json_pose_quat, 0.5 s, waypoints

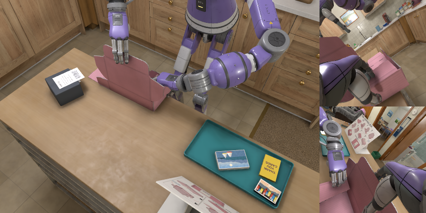R 543 -49 249, 0 0 -100, 79 61 0, 95, tips 15 -8 124, 21 102 126, 4 102 125, -12 102 122. L 498 88 74, 2 -30 -95, -4 95 -30, 47, tips 15 -16 125, 21 -77 126, 4 -79 125, -12 -77 122. Base. Camera 1086 476 864, -51 -35 -79, -56 83 0
{"right": {"position": [0.543, -0.049, 0.249], "rotation": [0.001, -0.443, -0.897, 0.000], "gripper": 0.095, "thumb": [0.015, -0.008, 0.124], "index": [0.021, 0.102, 0.126], "middle": [0.004, 0.102, 0.125], "ring": [-0.012, 0.102, 0.122]}, "left": {"position": [0.498, 0.088, 0.074], "rotation": [0.005, -0.022, 0.988, -0.151], "gripper": 0.047, "thumb": [0.015, -0.016, 0.125], "index": [0.021, -0.077, 0.126], "middle": [0.004, -0.079, 0.125], "ring": [-0.012, -0.077, 0.122]}, "base": [0.000, 0.000, 0.000]}

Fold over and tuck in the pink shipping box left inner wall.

{"right": {"middle": [0.004, 0.103, 0.126]}, "left": {"position": [0.497, 0.072, 0.055], "rotation": [-0.002, -0.021, 1.000, -0.018], "gripper": 0.034, "thumb": [0.015, -0.024, 0.124], "index": [0.021, -0.071, 0.126], "middle": [0.004, -0.074, 0.125], "ring": [-0.012, -0.070, 0.122]}}
